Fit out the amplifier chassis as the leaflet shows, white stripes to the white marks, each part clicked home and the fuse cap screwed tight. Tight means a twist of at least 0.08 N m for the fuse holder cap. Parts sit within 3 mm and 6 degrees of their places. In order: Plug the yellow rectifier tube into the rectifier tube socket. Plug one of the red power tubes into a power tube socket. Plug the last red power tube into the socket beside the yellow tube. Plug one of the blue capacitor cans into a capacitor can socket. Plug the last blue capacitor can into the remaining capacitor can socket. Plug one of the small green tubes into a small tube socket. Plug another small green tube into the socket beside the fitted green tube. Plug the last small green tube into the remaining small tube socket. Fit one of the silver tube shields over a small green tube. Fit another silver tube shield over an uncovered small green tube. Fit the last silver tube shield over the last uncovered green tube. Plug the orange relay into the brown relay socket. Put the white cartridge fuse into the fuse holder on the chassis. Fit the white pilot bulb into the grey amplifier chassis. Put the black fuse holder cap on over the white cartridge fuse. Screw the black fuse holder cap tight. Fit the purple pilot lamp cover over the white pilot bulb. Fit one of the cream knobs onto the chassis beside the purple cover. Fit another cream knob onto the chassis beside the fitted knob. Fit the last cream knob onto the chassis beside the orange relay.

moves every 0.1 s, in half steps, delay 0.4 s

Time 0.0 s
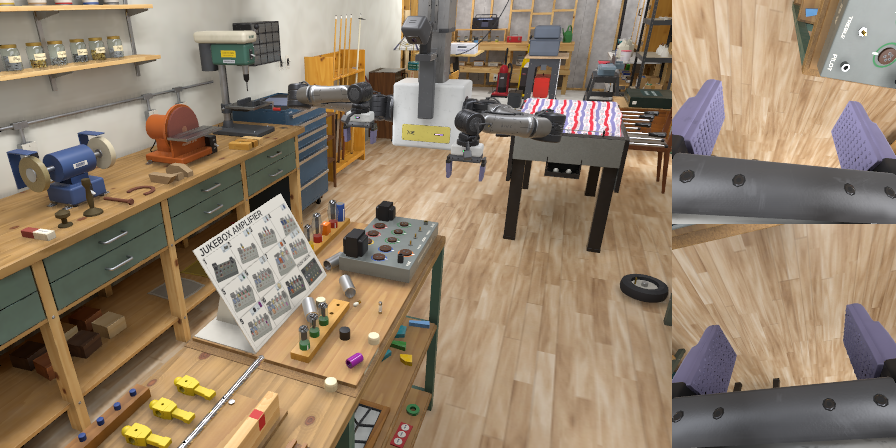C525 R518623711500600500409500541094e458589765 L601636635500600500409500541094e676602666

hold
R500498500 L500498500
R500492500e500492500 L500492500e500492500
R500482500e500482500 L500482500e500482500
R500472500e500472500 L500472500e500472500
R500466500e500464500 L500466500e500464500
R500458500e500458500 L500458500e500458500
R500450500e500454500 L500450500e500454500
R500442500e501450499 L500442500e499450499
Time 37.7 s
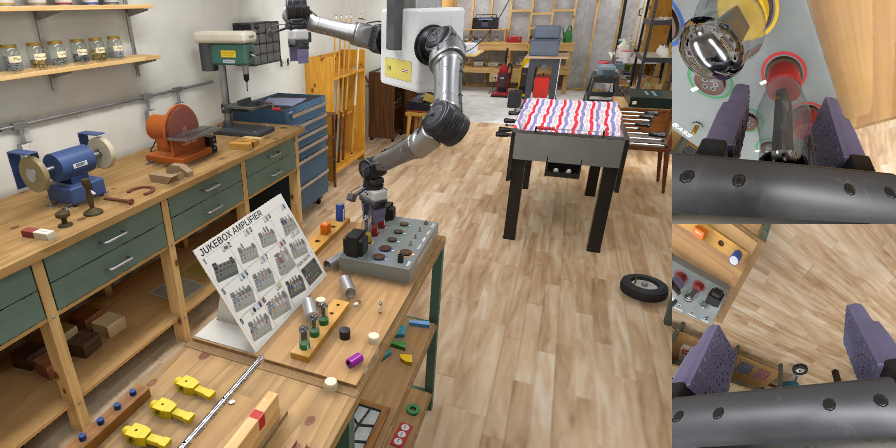C525 R461551733500600500463500593094e457517814 L526673640500600500449500586055e573581591

L500442500500500500494e504470485
L498440501500502500500e503466483
L492448517500512500500
L477462547500528500500
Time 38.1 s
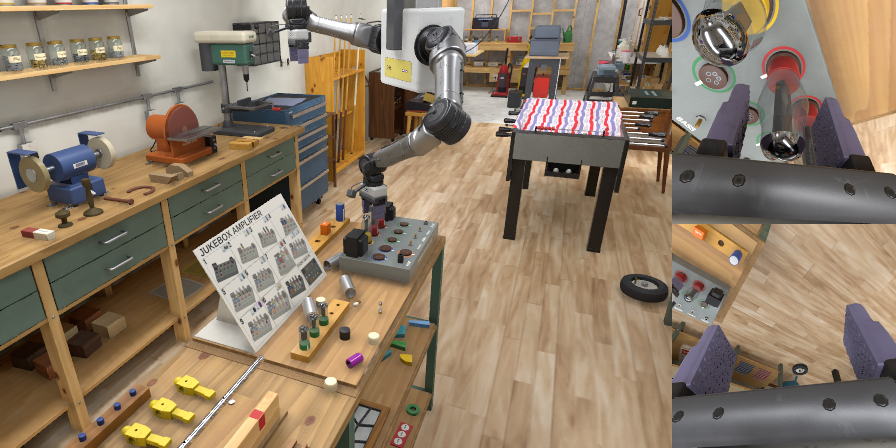C525 R461551733500600500463500593094e457517814 L526668640500600500449500586055e574579590

L458482582500544500500
L446504605500554500500
L439522614500560500500e383548563
L440532616500562500500e380544575
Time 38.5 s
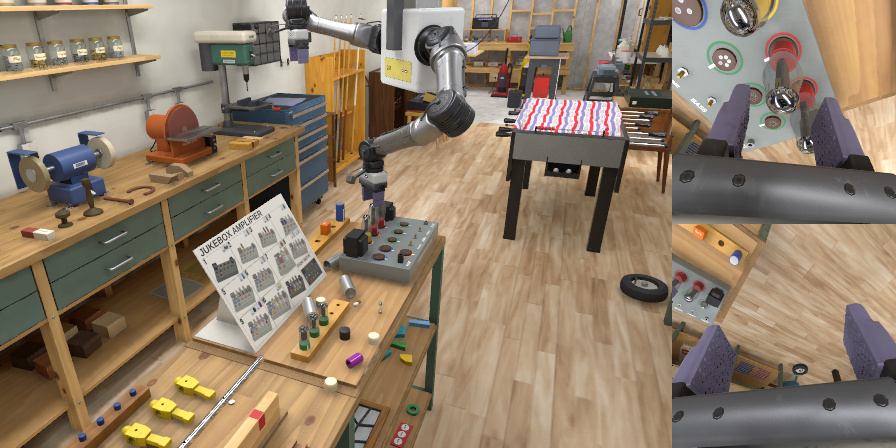C525 R461551733500600500463500593094e457517814 L525657640500600500452500588050e574573587

L440536616500562500500e386540583
L442540615500562500500e395538593
L447546607502558499500e409532595
L452552594502554499500
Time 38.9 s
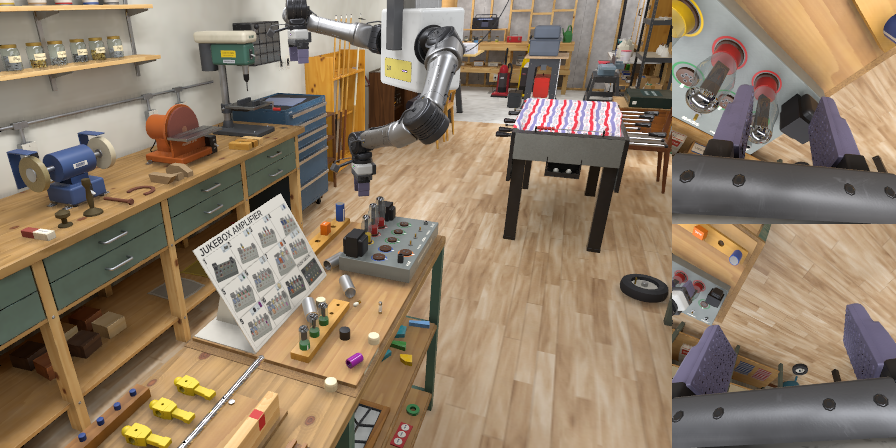C525 R461551733500600500463500593094e457517814 L513657663500600500492500600049e550583600

L465550568500544500500
L480542539500530500500
L493528514500516500500
L497512503
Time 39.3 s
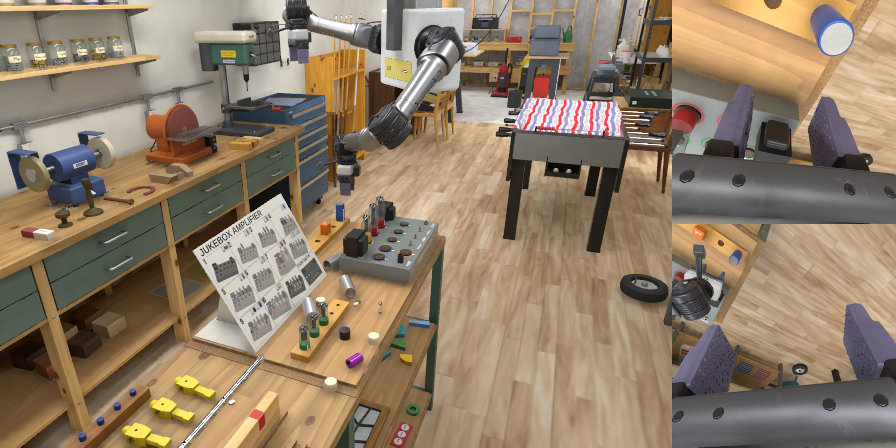C525 R461551733500600500463500593094e457517814 L503665683500600500530500595049e534588614

hold
L500500500501500502500
hold
hold
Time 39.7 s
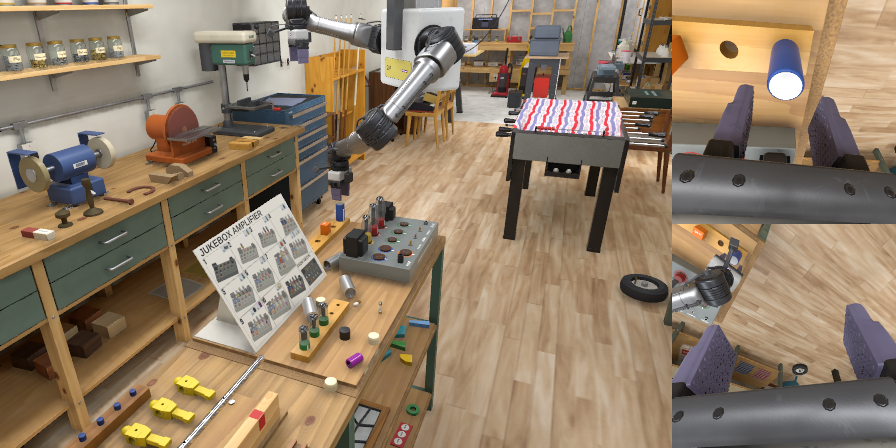C525 R461551733500600500463500593094e457517814 L498674693501600500551500586049e527592626

L496514502
L495530502
L497544503
L499550503
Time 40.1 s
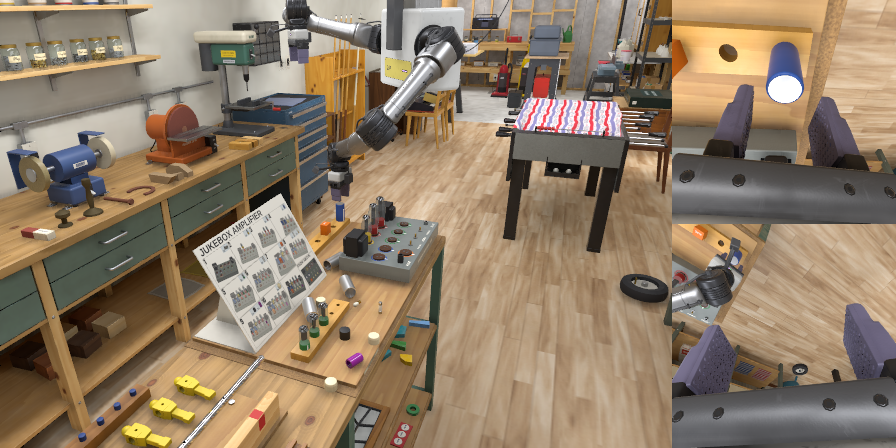C525 R461551733500600500463500593094e457517814 L498674693500600500552500585049e527592626

L500548500
L500538500
L500520500
L500508500
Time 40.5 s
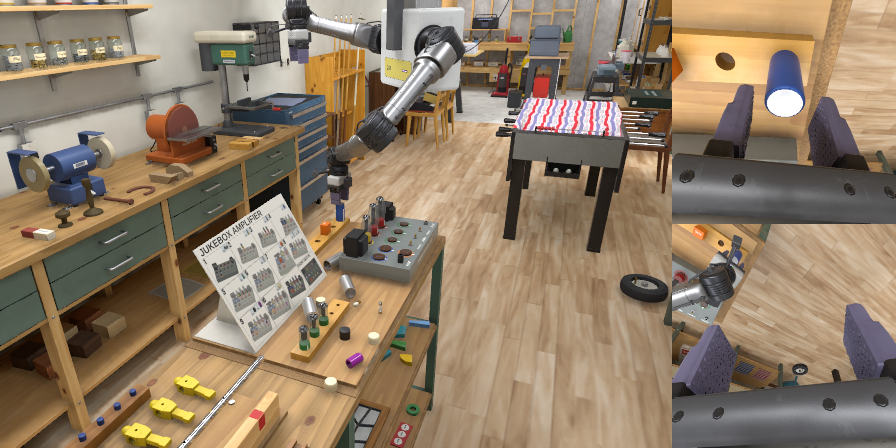C525 R461551733500600500463500593094e457517814 L497681694500600500552500585049e528596629

hold
L500500500500500500460
L500500500500500500460
L500500500500500500460
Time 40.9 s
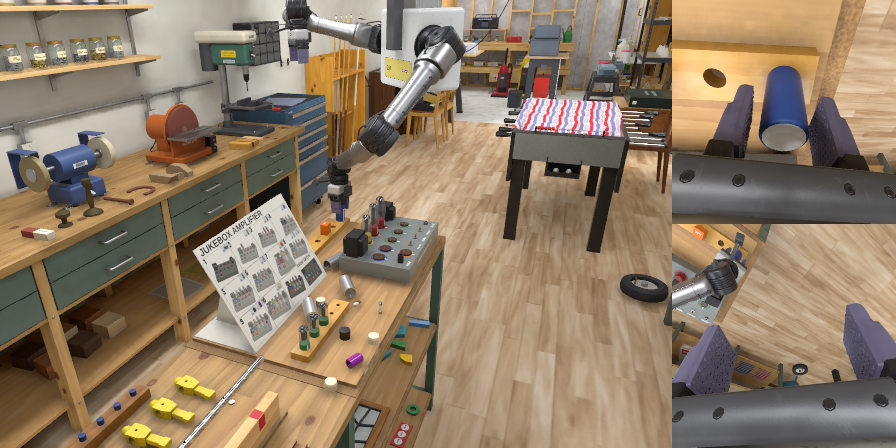C525 R461551733500600500463500593094e457517814 L497687694500600500552500585049e529599632

hold
hold
L500500500500500500460
hold
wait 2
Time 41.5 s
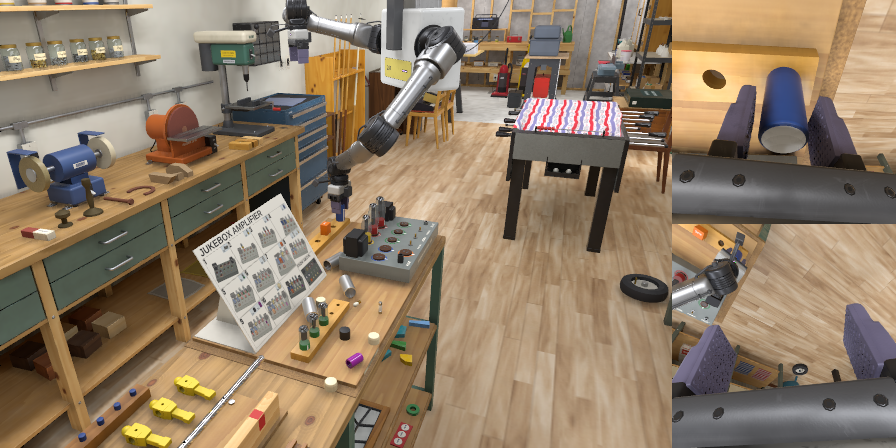C525 R461551733500600500463500593094e457517814 L497687694500600500552500585041e529599632

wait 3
L500486500e492488492
L501468497
L499444492500498500500
L503426481500494500500
L507412451500492500500
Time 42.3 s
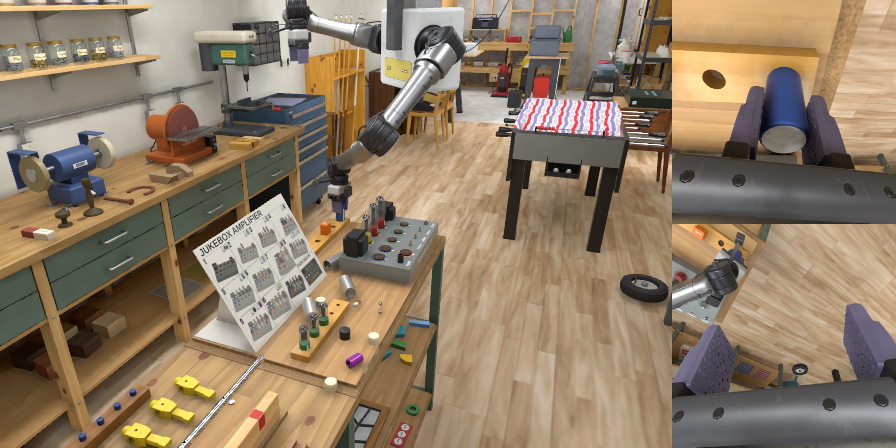C525 R461551733500600500463500593094e457517814 L497687694500600500552500585034e529599632

L511410416500490500500e524436411
L514422389499488498500
L517436376499488498500
L526450370501488497500
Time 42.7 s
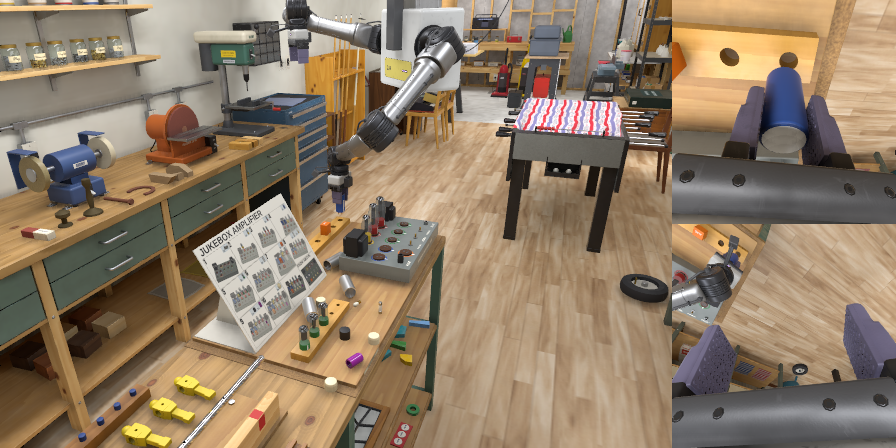C525 R461551733500600500463500593094e457517814 L498672690499600500549500587034e529591622

L531456368500488500500e584436413
L539458371500490500500e591434420
L549456373500490500500e602436429
L562458378500488500500e612436437
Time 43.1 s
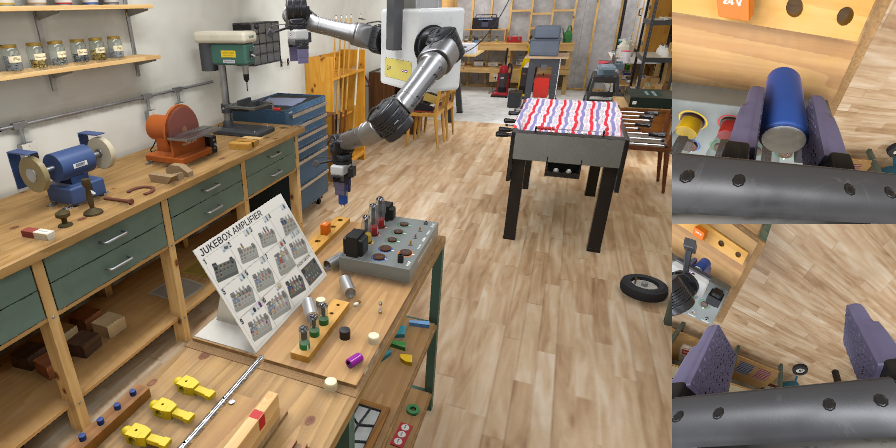C525 R461551733500600500463500593094e457517814 L501659669500600500543500590034e536581607

L571460383500488500500
L578468389499488498500
L582484394499488498500
L577526407500490500500
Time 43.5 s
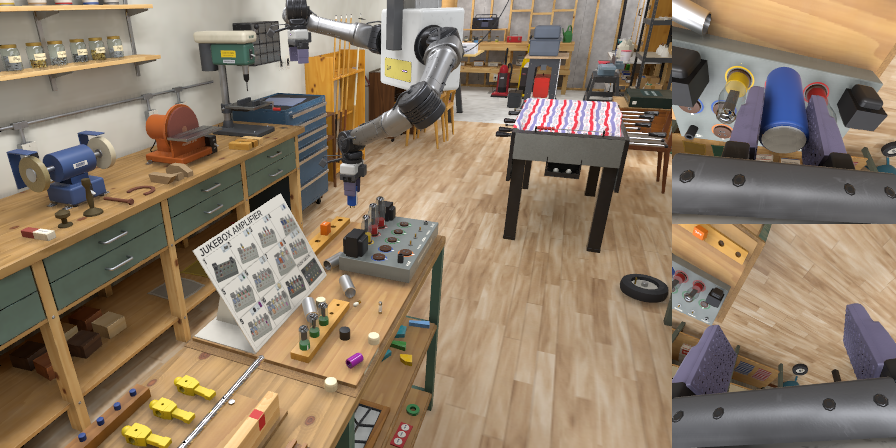C525 R461551733500600500463500593094e457517814 L510650642500600500536500593034e555568590

L564572423500490500500
L542604451500490500500
L525610472498490501500e476542511
L510590489498492501500
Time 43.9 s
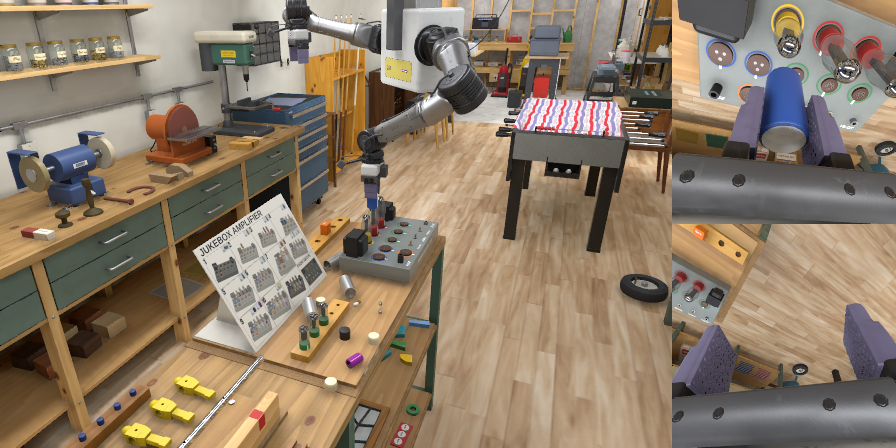C525 R461551733500600500463500593094e457517814 L526645620500600500528500596034e580556582

L502558495
L499528498500498500500
hold
hold
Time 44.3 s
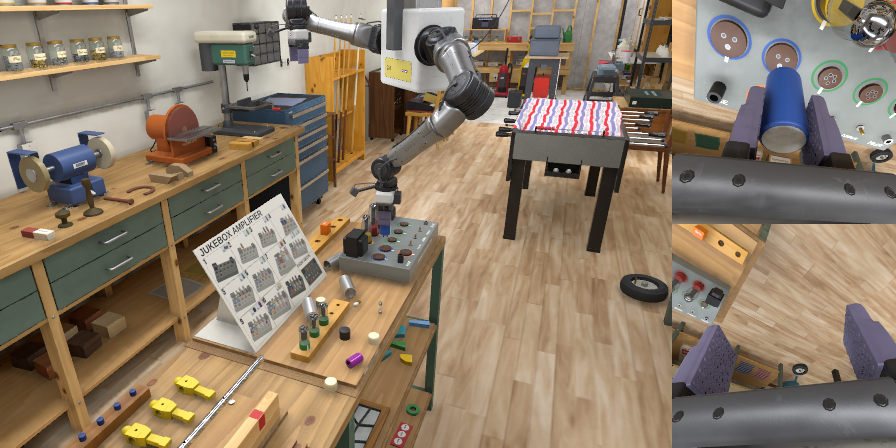C525 R461551733500600500463500593094e457517814 L534668610500600500520500598034e583562583

hold
L500502500
L500506500
L501510502
L501510502
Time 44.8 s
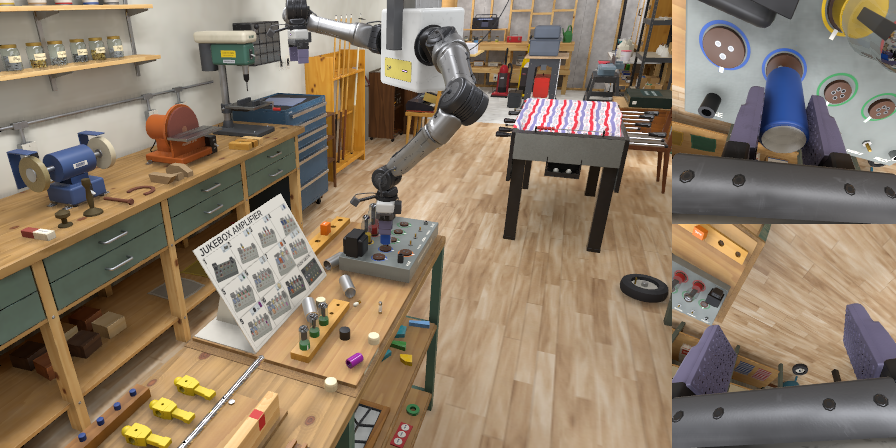C525 R461551733500600500463500593094e457517814 L534671610500600500519500598034e582564584

L500510500
L499512498
L500514500
L500518500
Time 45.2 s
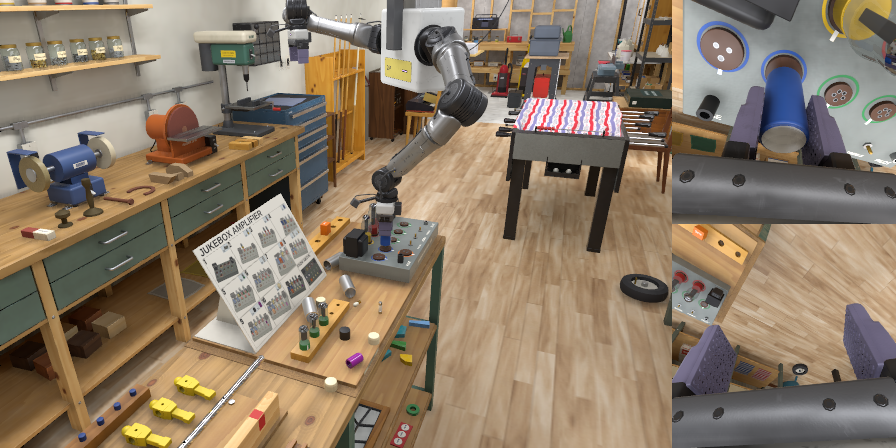C525 R461551733500600500463500593094e457517814 L534673610500600500519500598034e582565584

L500520500
L500522500
L500524500
L500520500
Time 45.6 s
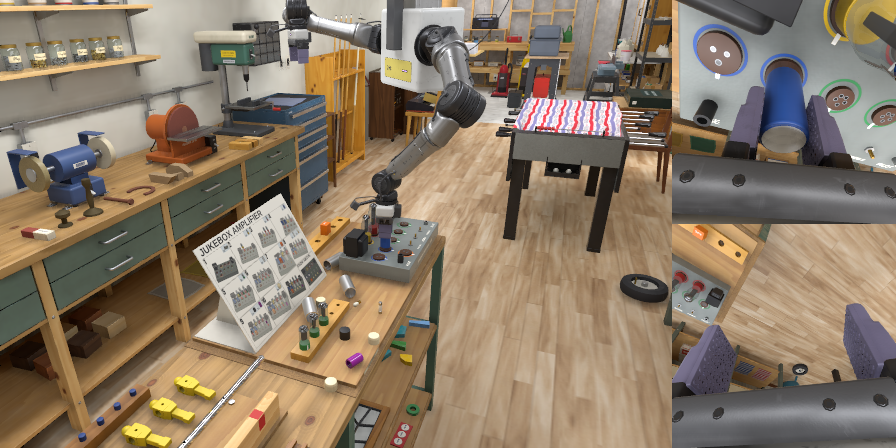C525 R461551733500600500463500593094e457517814 L534675610500600500520500598034e581566584

hold
hold
L500512500
L500504500
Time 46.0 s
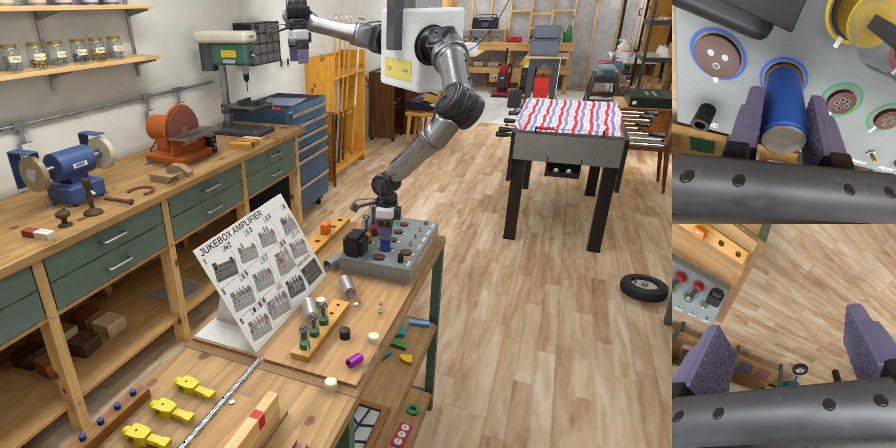C525 R461551733500600500463500593094e457517814 L534676610500600500520499598034e580568585

L500502500
hold
L500502500
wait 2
L500500500
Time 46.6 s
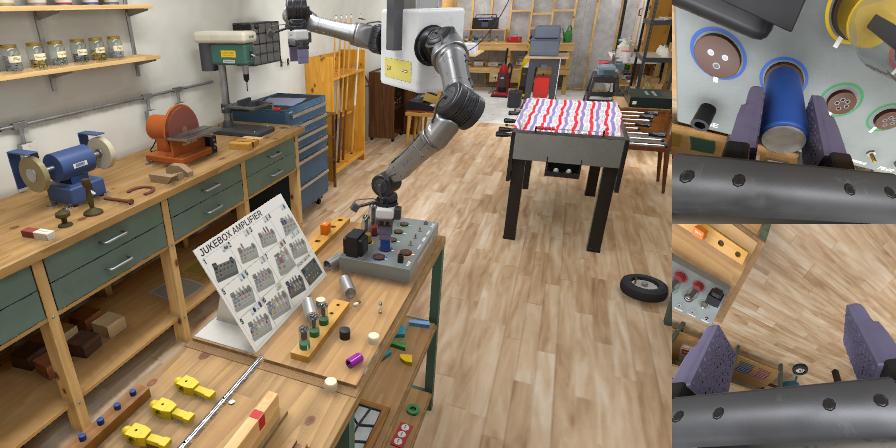C525 R461551733500600500463500593094e457517814 L534676610500600500520500598034e580568585

L500496500
hold
hold
L500496500500498500514
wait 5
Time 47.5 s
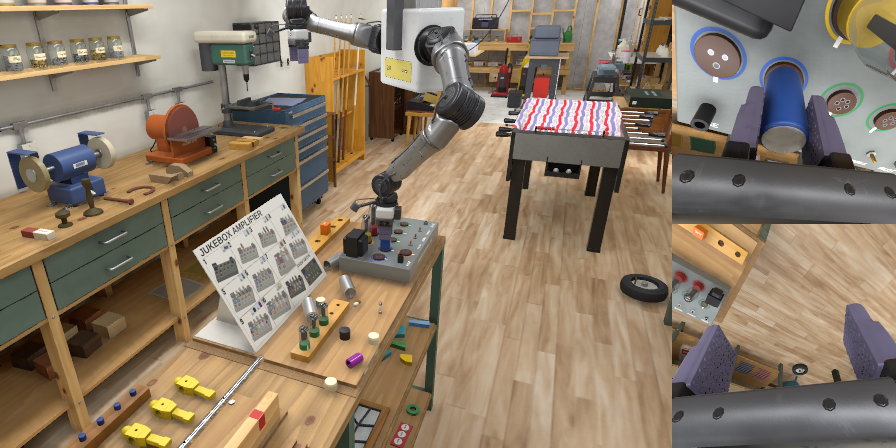C525 R461551733500600500463500593094e457517814 L534676610500600500519500598034e580568585

L500500500
L500486500
L500470500
L500456500
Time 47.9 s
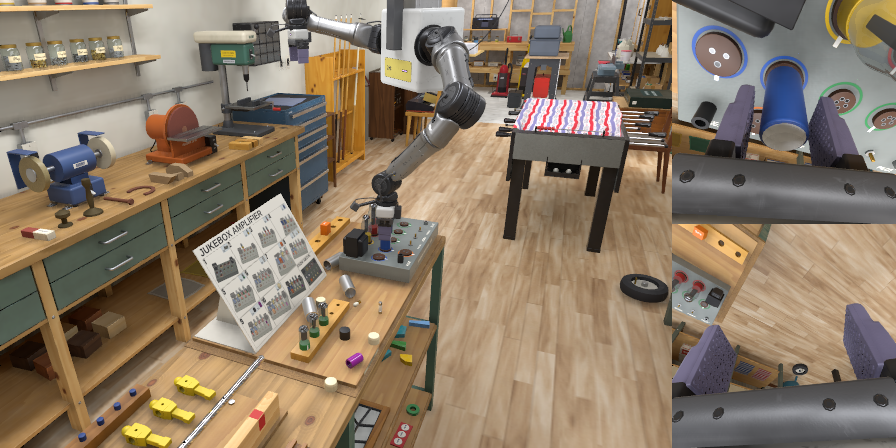C525 R461551733500600500463500593094e457517814 L534676610500600500519500598048e581567585

L497446499500496500500
L475434502500486500500
L448432506501476502500e489476494
L410448509502468504500e454494501
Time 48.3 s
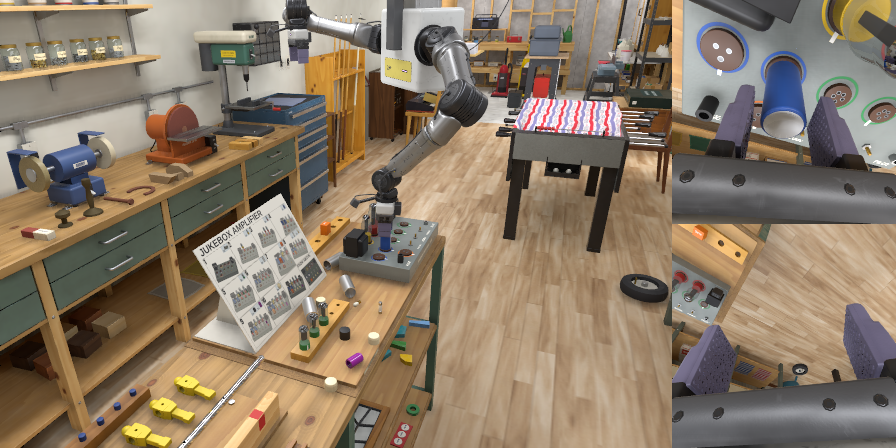C525 R461551733500600500463500593094e457517814 L534672610500600500519500598048e582566584

L385472512500462504500e427512508
L371494516500462504500e407524517
L369508516500462504500
L370516514500462504500
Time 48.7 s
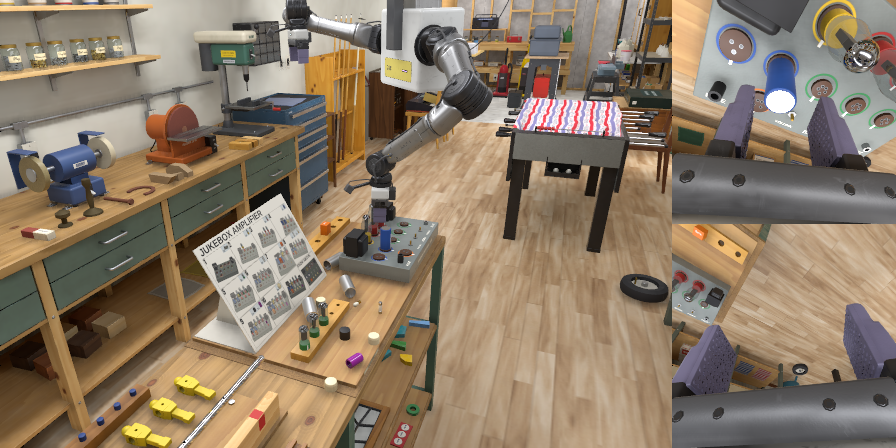C525 R461551733500600500463500593094e457517814 L527659611499600500507500600048e584560582

L373524515499462503500
L375530514497462503500
L378536515498462505500
L391546511498464505500e410542568
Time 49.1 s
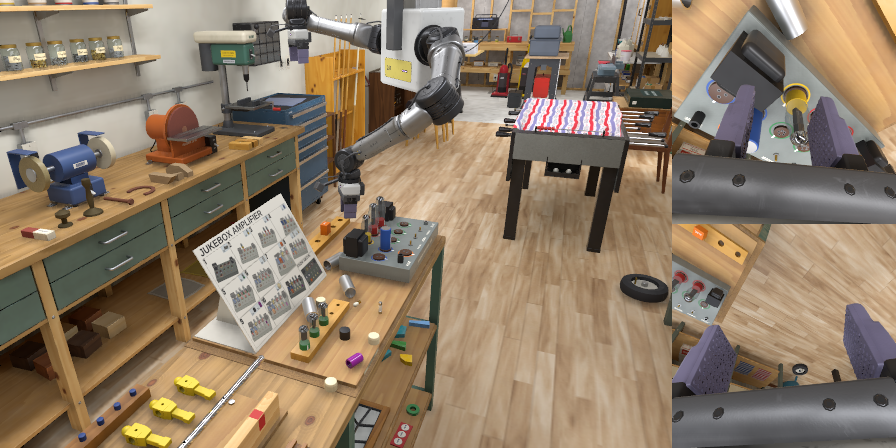C525 R461551733500600500463500593094e457517814 L497658614496600499476500597048e561566588

L412552508497470503500
L443548505497478503500
L473538503497486503500
L495524498498494501500
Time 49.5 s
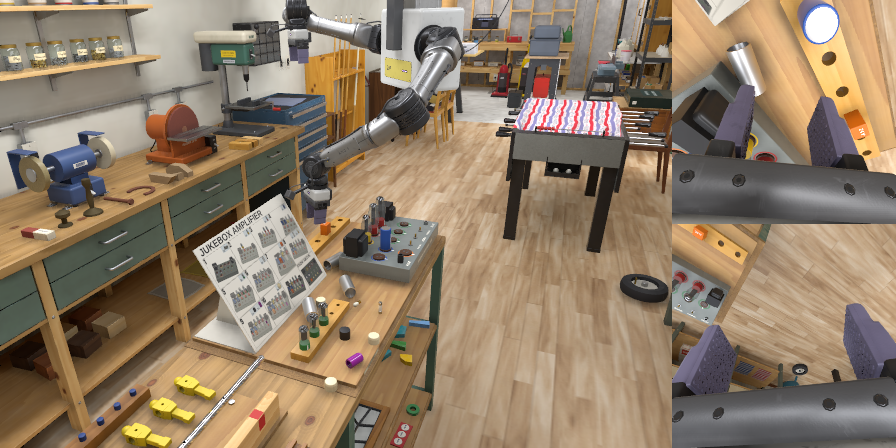C525 R461551733500600500463500593094e457517814 L472666617494600497451499587048e542575600

hold
hold
hold
hold
